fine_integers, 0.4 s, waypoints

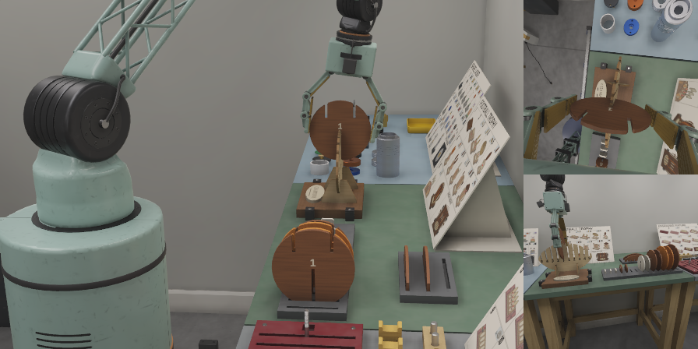R 736 -432 170, -1 15 -99, -1 -99 -15, 156. Base. Camera -1321 -517 700, 95 13 -29, 13 -99 -3
73576,-43200,16990,-29928,164,158,15645,0,0,0

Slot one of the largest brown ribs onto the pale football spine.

73587,-43200,11015,-29982,174,54,14700,-4,3,-1
